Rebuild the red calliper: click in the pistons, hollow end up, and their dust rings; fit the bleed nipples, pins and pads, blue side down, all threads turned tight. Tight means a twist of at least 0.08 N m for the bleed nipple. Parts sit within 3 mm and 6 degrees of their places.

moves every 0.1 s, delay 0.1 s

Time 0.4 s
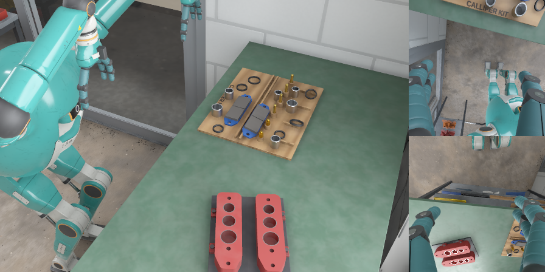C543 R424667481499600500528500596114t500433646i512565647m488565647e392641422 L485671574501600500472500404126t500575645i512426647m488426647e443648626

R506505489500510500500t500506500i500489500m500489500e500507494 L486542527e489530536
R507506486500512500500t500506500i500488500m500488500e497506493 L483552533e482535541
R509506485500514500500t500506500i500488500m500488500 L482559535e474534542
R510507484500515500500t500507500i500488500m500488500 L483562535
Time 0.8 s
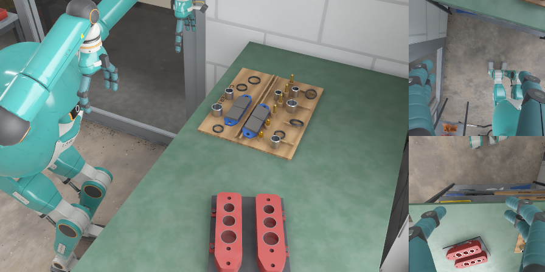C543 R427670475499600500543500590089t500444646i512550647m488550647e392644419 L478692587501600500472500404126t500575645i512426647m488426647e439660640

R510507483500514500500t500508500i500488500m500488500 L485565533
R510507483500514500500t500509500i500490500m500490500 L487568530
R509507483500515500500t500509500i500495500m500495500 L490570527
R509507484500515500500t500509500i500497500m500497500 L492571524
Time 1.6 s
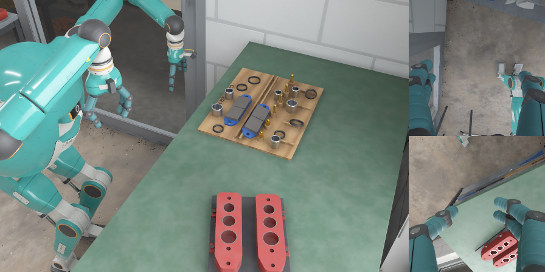C543 R435675462499600500576501565055t500462646i512534647m488534647e389648413 L469748608500600499472499404126t500575645i512426647m488426647e417677660

R509507484500515499500t500499501i500505501m500505501 L481572510e509502497
R509507484500514499500t500494502 L478571507
R510507483500514500500i500505501m500505501 L476571505
R510507483500515500500 L475571504500500499500
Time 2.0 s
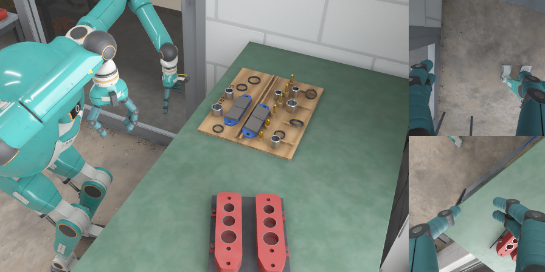C543 R439679454500600501589500545050t500466646i512533647m488533647e387651411 L460783613500600500473500404126t500575645i512426647m488426647e421678659

R509508483499515500500 L472570503
R509507484500515500500 L470569502e544529477
R510507483500514500500 L469568501
R510507483500514500500 L468567499
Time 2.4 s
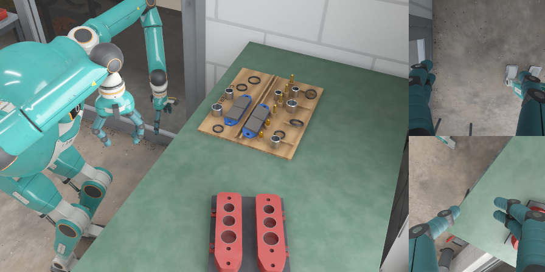C543 R443682447499600501597500523051t500465646i512534647m488534647e386652410 L448813614500600500472500404126t500575645i512426647m488426647e438687650

R509507484500515500500 L465567499
R509507484499515499500 L463566499
R509507485499513499500 L464560500
R507506487500511500500 L467552500e473555505
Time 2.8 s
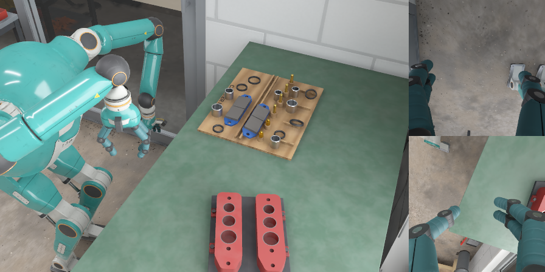C543 R447685440500600500600500502051t500465646i512534647m488534647e386654408 L433842614500600500473500404126t500575645i512426647m488426647e444713644

R506505488500511500500e498499500 L470546500e459550513
R506504488500511500500 L468545502e448548514
R507504488500511499500 L466545502e440547511
R508506487500511500500 L463547501e431547506
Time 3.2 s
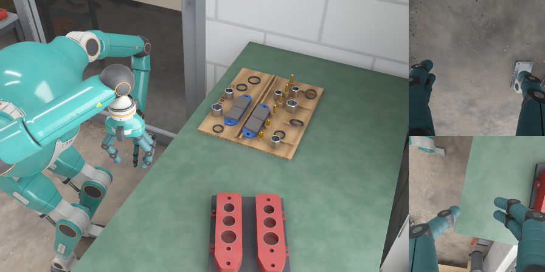C543 R450687434500600501599500485051t500465646i512534647m488534647e386655408 L420863614500600500472500404126t500575645i512426647m488426647e429736647

R508507486499512500500 L460549500e420548497
R508506485499513500500 L458550502500500500500e414545486
R507505487500511500500 L461544503e423537478
R506504490500509500500 L468535503e442528474
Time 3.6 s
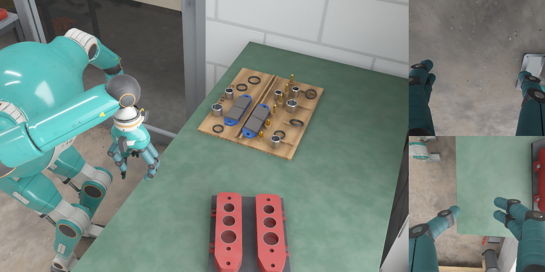C543 R454690428500600500595500468051t500465646i512534647m488534647e386656408 L403884614500600500473499404126t500575645i512426647m488426647e397756646

R504503493500506500500 L479524501e464518478
R503502496500504499500 L487514500e480510485
L495506499e491505493
Le497501498
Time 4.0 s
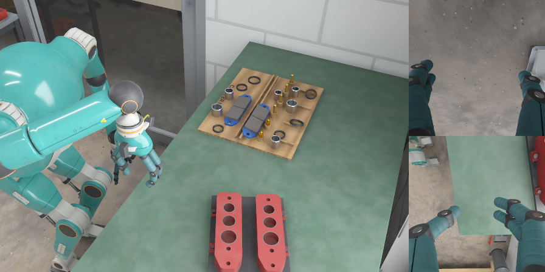C543 R455691426500600500592500460051t500465646i512534647m488534647e387656408 L395893614500600499472500404126t500575645i512426647m488426647e380764637

L501500500500500500500
hold
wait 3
L501500499
hold
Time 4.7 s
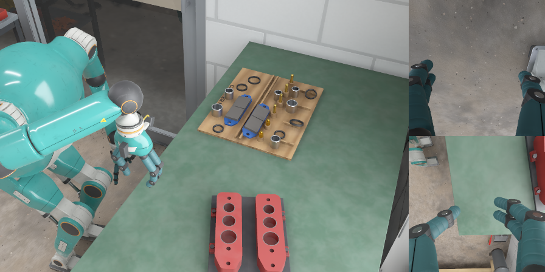C543 R455691426500600500592500460051t500465646i512534647m488534647e387656408 L395893614500600500472500404126t500575645i512426647m488426647e379765637

hold
hold
B503502502
B511506509
B522511517
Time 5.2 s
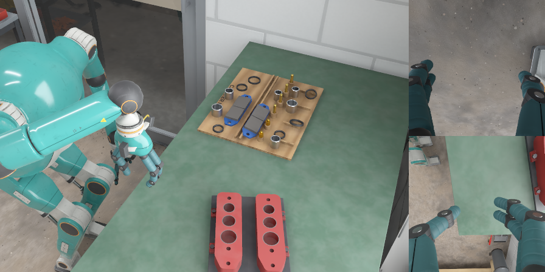C543 R456691426501600500592500460051t500465646i512534647m488534647e387656408 L395893614501600500473500404126t500575645i512426647m488426647e379765637

B533517526
B542523533
B549528538
B553530542
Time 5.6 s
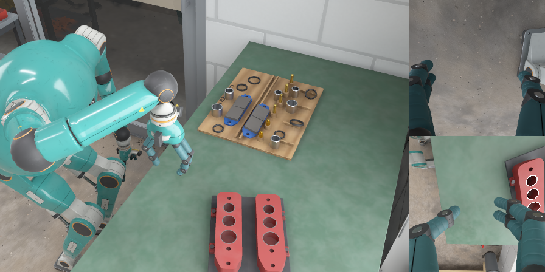C543 R477691437501600500594500467051t500465646i512534647m488534647e411656414 L404893621501600500479500402126t500575645i512426647m488426647e386765642

B556532544
B557532545
B555531544
B551529541
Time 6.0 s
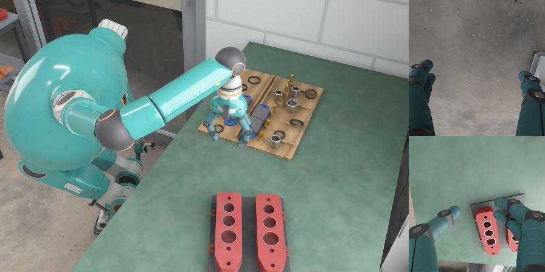C543 R511691458500600500597500478051t500465646i512534647m488534647e452656430 L417893632501600500491500400126t500575645i512426647m488426647e399765653

B545526536
B537521530
R498499499500500500500 B528515523
B518509514
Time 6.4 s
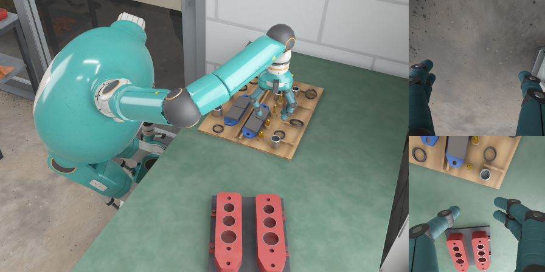C543 R546691487500600500600500490051t500465646i512534647m488534647e486656448 L430893647500600499503499400126t500575645i512426647m488426647e408765664

B507504506
hold
hold
R500500500
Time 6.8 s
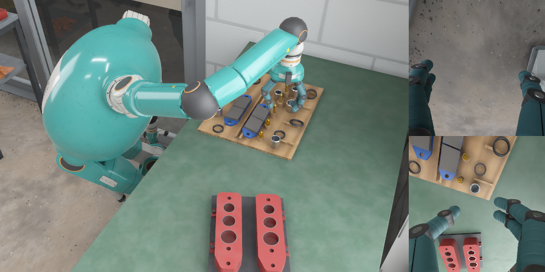C543 R551691493500600500600500493051t500465646i512534647m488534647e493656453 L432893650501600500506500400126t500575645i512426647m488426647e409765666

hold
hold
hold
hold
R500509500
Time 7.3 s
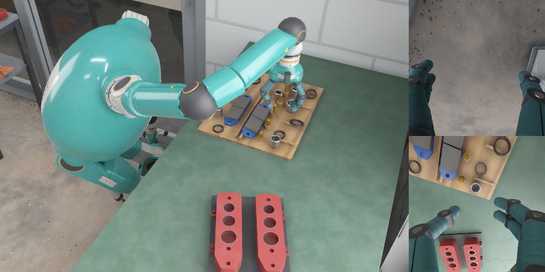C543 R551691493500600500600500493051t500465646i512534647m488534647e493656453 L432893650501600500506500400126t500575645i512426647m488426647e409765666

R500518501
R499525501
R499528501
R499529501500499500500
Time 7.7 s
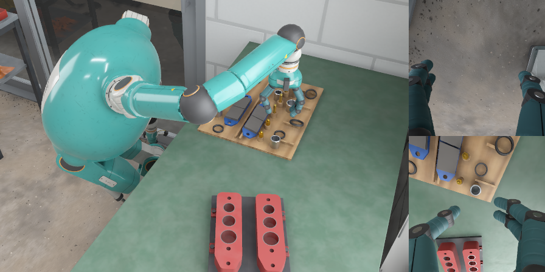C543 R551698493500600500600500493051t500465646i512534647m488534647e493658451 L432893650501600500506500400126t500575645i512426647m488426647e409765666

R500528501
R500524500
R499518500
R499510501
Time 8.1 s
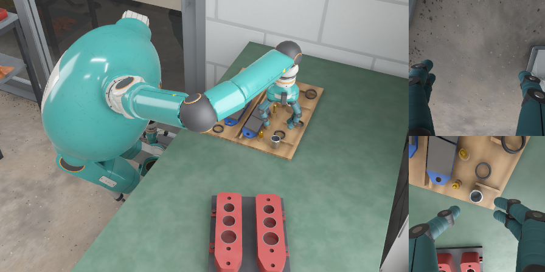C543 R551709493500600500600500494051t500465646i512534647m488534647e493663449 L432893650501600500506500400126t500575645i512426647m488426647e409765666

hold
hold
hold
R500507499
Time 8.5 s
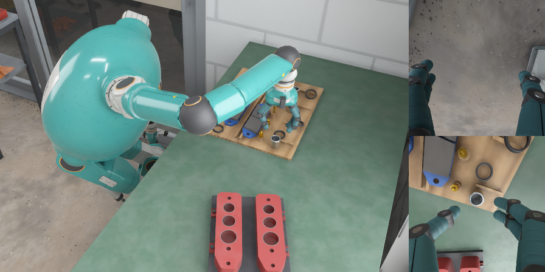C543 R551712493500600500600500494051t500465646i512534647m488534647e493663448 L432893650501600500506500400126t500575645i512426647m488426647e409765666

R500514498e497501497
R499520498
R500521499
R500520499
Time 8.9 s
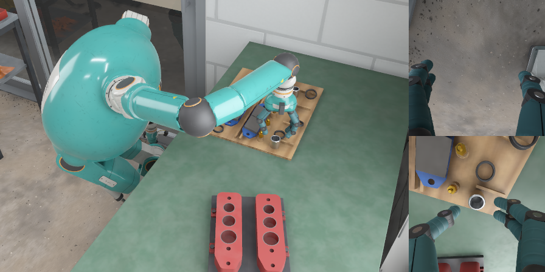C543 R550718493500600500600500494051t500465646i512534647m488534647e492664447 L432893650501600500506500400126t500575645i512426647m488426647e409765666

R500516500
R500510500
R500506500
R500503500
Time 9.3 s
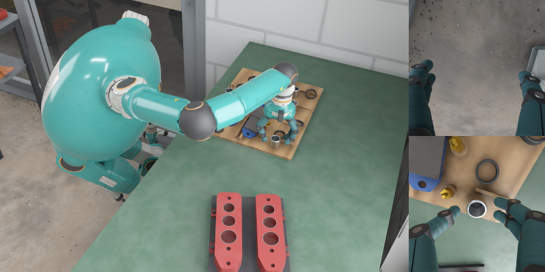C543 R550724493500600500600500494051t500465646i512534647m488534647e492666447 L432893650501600500506500400126t500575645i512426647m488426647e409765666

hold
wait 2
Rt500505500i500495500m500495500
hold
Rt500505500i500495500m500495500
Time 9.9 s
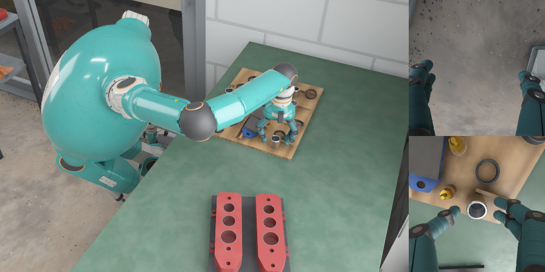C543 R550725493500600500600500494050t500466646i512533647m488533647e492667446 L432893650501600500506500400126t500575645i512426647m488426647e409765666

Rt500506500i500494500m500494500
Rt500506500i500494500m500494500
Rt500506500i500494500m500494500
Rt500506500i500494500m500494500
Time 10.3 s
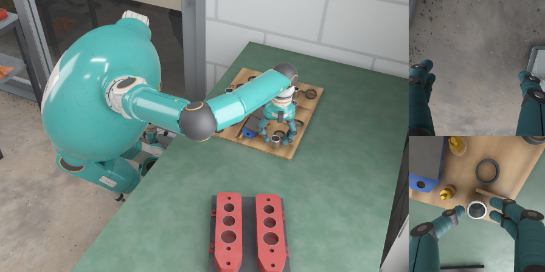C543 R550725493500600500600500494035t500474646i512526647m488526647e492667446 L432893650501600500506500400126t500575645i512426647m488426647e409765666

Rt500506500i500494500m500494500
Rt500500499i500494500m500494500
Rt500499499i500499499m500494499
Rt500506499i500496499m500497499
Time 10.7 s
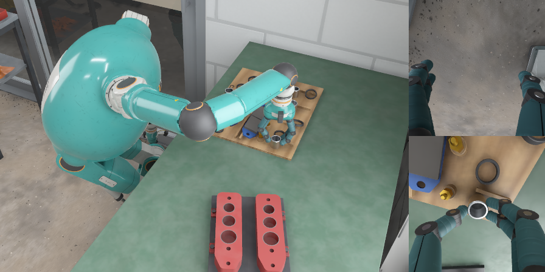C543 R550725493500600500600500494026t500477646i512521647m488520647e492667446 L432893650501600500506500400126t500575645i512426647m488426647e409765666

Rt500514496i500493497m500495498
Rt500520493i500488496m500491496
Rt500519493i500487496m500488496
Rt500517493i500486495
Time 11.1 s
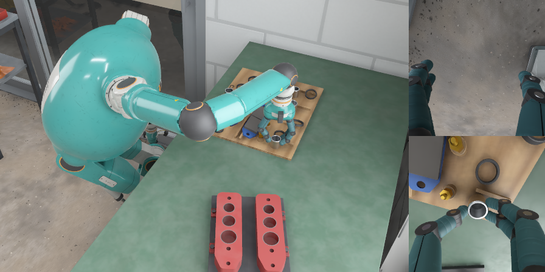C543 R550725493500600500600500494023t500479645i512521647m488519647e492667446 L432893650501600500506500400126t500575645i512426647m488426647e409765666

Rt500516494m500488496
hold
hold
R500492500
R499484497
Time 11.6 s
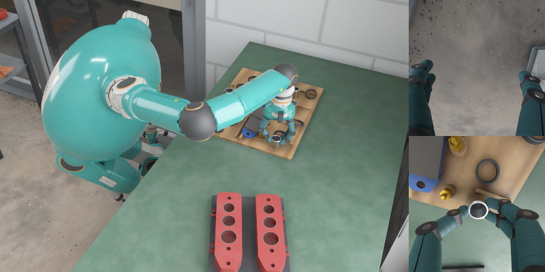C543 R550725493500600500600500494023t500480645i512521647m488519647e492667446 L432893650501600500506500400126t500575645i512426647m488426647e409765666

R497477486
R495473471
R492468454
R490467442
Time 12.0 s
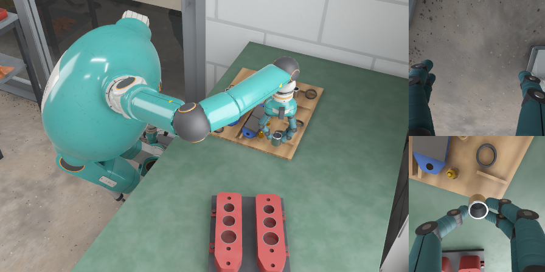C543 R549714484500600500600500494023t500480645i512521647m488519647e489665444 L432893650501600500506500400126t500575645i512426647m488426647e409765666

R489473436e471501482
R489481435
R488490435
R488498435
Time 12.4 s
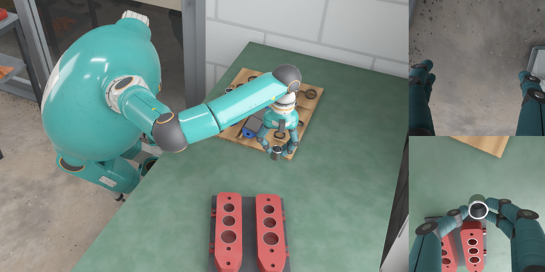C543 R544704457500600501600500494023t500480645i512521647m488519647e477666437 L432893650501600500506500400126t500575645i512426647m488426647e409765666

R489503435
R489504435
R489505437
R490507442
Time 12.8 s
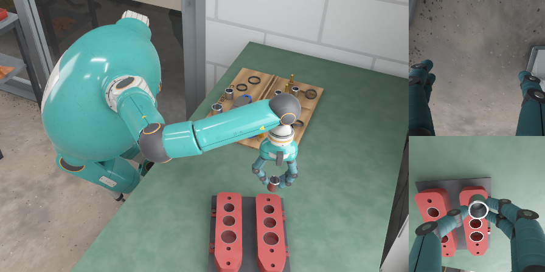C543 R539705429500600501600500494023t500480645i512521647m488519647e469670432 L432893650501600500506500400126t500575645i512426647m488426647e409765666

R493510457
R495511472
R498508487
hold
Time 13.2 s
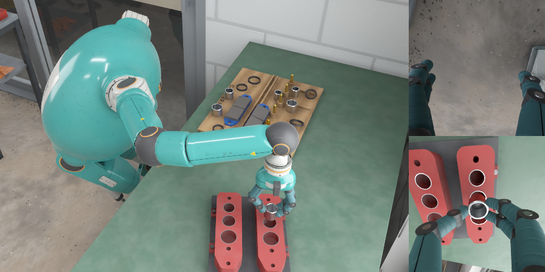C543 R536709412500600501600500494023t500480645i512521647m488519647e467672431 L432893650501600500506500400126t500575645i512426647m488426647e409765666

R500500501499500500500
hold
hold
hold
R501502500
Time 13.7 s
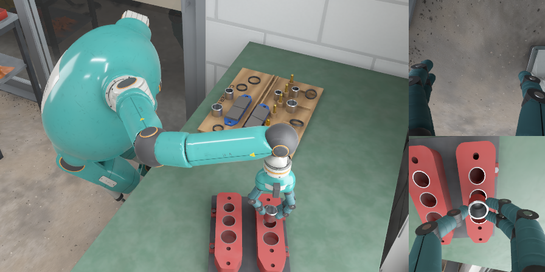C543 R536709412501600500600499494023t500480645i512521647m488519647e466672430 L432893650501600500506500400126t500575645i512426647m488426647e409765666

R501505500
R501506500
R500505500
R500505501
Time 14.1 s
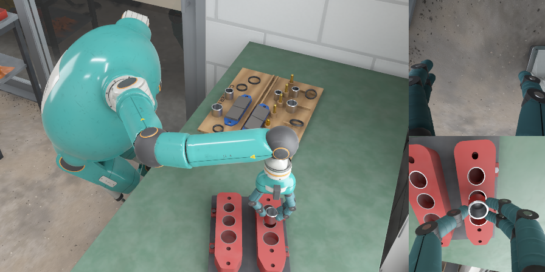C543 R536711412500600500600500494023t500480645i512521647m488519647e466672430 L432893650501600500506500400126t500575645i512426647m488426647e409765666

R500506500
R500506500
R500505500
R500505500
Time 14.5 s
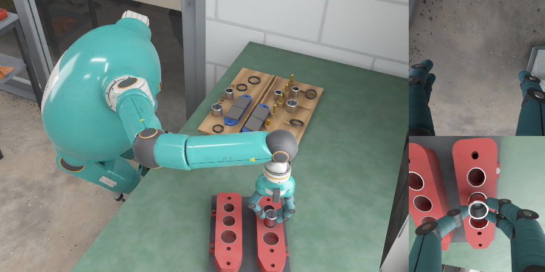C543 R536714412500600500600500494023t500480645i512521647m488519647e466673430 L432893650501600500506500400126t500575645i512426647m488426647e409765666

R500505500
R500505500
R500506499
R500506500
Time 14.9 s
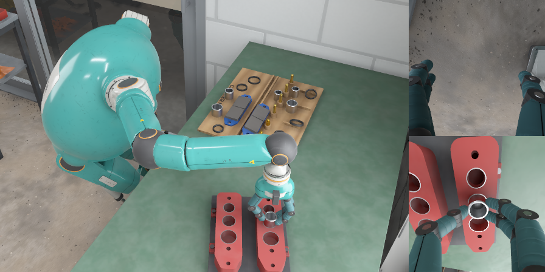C543 R536716412500600500600500494022t500480645i512521647m488519647e465673430 L432893650501600500506500400126t500575645i512426647m488426647e409765666

R500506500
R500504500
R500502500
hold
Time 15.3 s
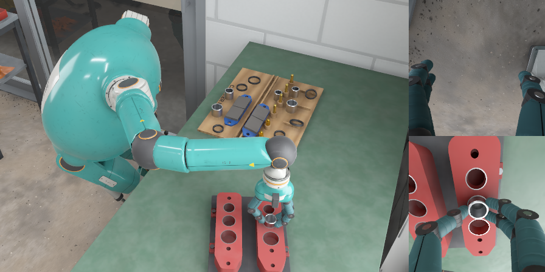C543 R536718412500600500600500494023t500480645i512521647m488519647e465674430 L432893650501600500506500400126t500575645i512426647m488426647e409765666

hold
hold
R500500500500498500500t500509497i500493498m500494498
R500499500500497500500t500501500i500499500m500499500
R500497500500499500500t500498500i500501500m500501500
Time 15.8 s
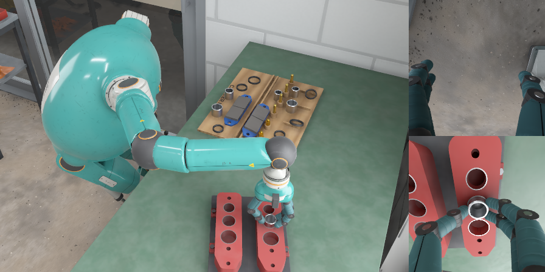C543 R536718412500600500600500495023t500480645i512521647m488519647e465674430 L432893650501600500506500400126t500575645i512426647m488426647e409765666

R500494500500502500500t500497500i500502500m500503500
R499490500500502501500t500497500i500504500m500504500
R497487501t500496500i500505500m500506500
R492491501t500496500i500503500
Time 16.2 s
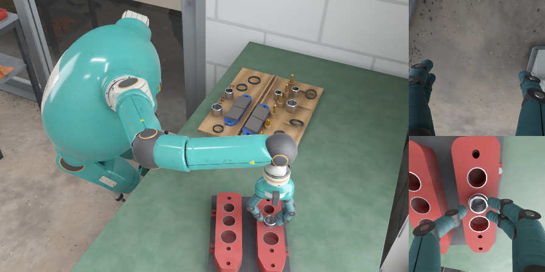C543 R536716412500600500600500494029t500476646i512524647m488522647e465673430 L432893650501600500506500400126t500575645i512426647m488426647e409765666

R487497501
R488503501
R493507501
R497510500
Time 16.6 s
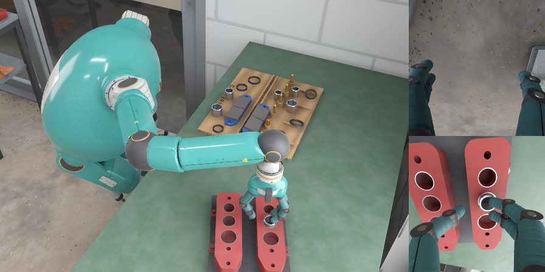C543 R531714413500600500600500494037t500473646i512527647m488526647e461674429 L432893650501600500506500400126t500575645i512426647m488426647e409765666

R499511500
R499511500
R499513499
R499513499m500501501
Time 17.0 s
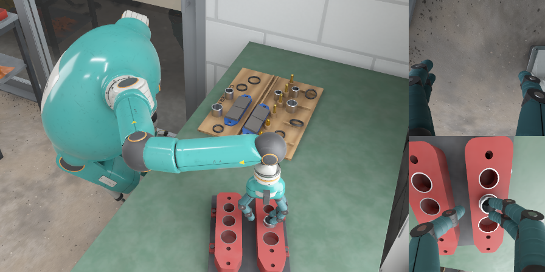C543 R531716413502600500600498494036t500472646i512526646m488526646e460674428 L432893650501600500506500400126t500575645i512426647m488426647e409765666

hold
Rm500502502
hold
Ri500502502m500503502
R498514499
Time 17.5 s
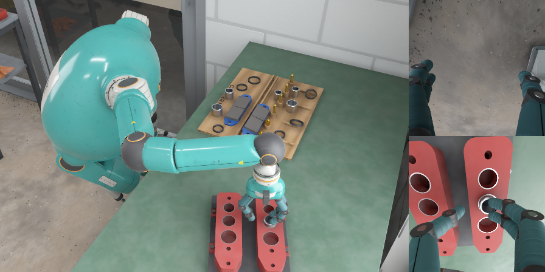C543 R531716413503600500600497494036t500472646i512525646m488525645e459674428 L432893650501600500506500400126t500575645i512426647m488426647e409765666

R498516499i500503503
Rm500503503
Ri500503503m500504503
hold
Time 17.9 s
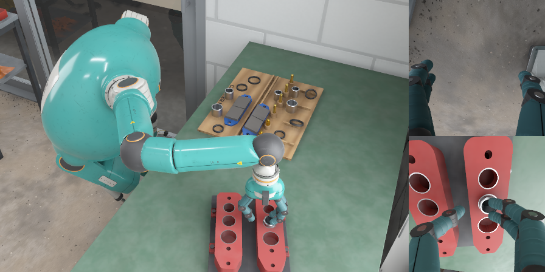C543 R531717413504600500600496494036t500472646i512525646m488525646e459674428 L432893650501600500506499400126t500575645i512426647m488426647e409765666

Ri500504503
R499513500t500496500i500508503m500509503
R499500500t500489500i500517503m500517503
R499487501i500519502m500519502
R499483509500498503500i500517500m500517500
R496485520500496501500i500501499m500501499
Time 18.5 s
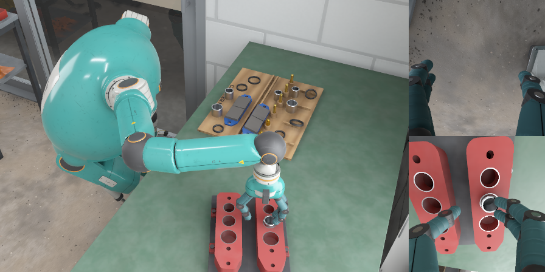C543 R531714413501600500600499494057t500464646i512538648m488538649e460674428 L432893650501600500506500400126t500575645i512426647m488426647e409765666

R492490537500494501500i500495499m500495499
R489493552500491501500i500493499m500493499
R487494561500489500500m500496499
R486494565501489500500
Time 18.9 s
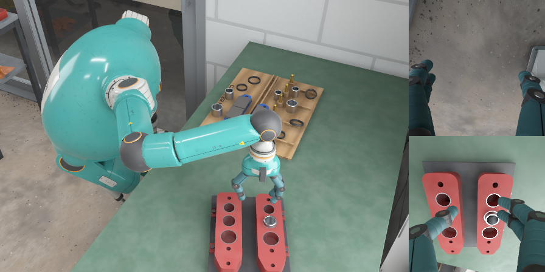C543 R528710428500600499600500503060t500462646i512539647m488539647e457674428 L432893650501600500506500400126t500575645i512426647m488426647e409765666

R485496566501489500500
R486497566501489500500
R486498566501489501500
R486498566501489501500
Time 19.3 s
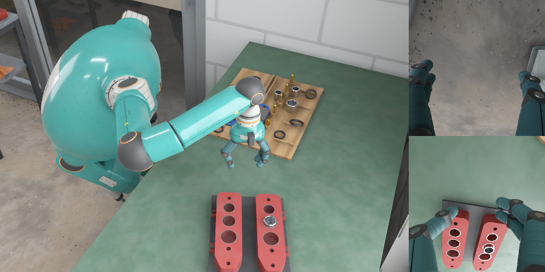C543 R522708455500600499598500519058t500462646i512537647m488537647e457673428 L432893650501600500506500400126t500575645i512426647m488426647e409765666

R486500566501489500500
R486501566501489500500e528489512
R486502566501489501500e533484517
R486502567501489500500
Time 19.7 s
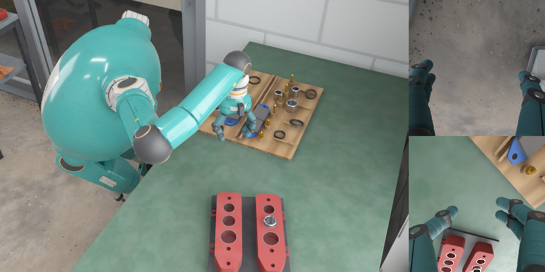C543 R516708483500600498594500535058t500462646i512537647m488537647e468670432 L432893650501600500506500400126t500575645i512426647m488426647e409765666

R486504567501489500500
R486506566501489501500
R486510564501489501500e541482538
R487515559501490500500e537484540
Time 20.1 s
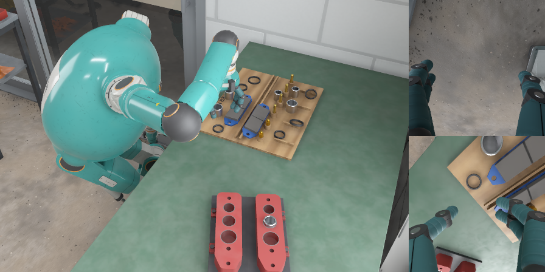C543 R510709511500600498587501550058t500462646i512537647m488537647e485662443 L432893650501600500506500400126t500575645i512426647m488426647e409765666

R490517545501492500500e529491533
R494517529502495500500
R497511513
R499503504
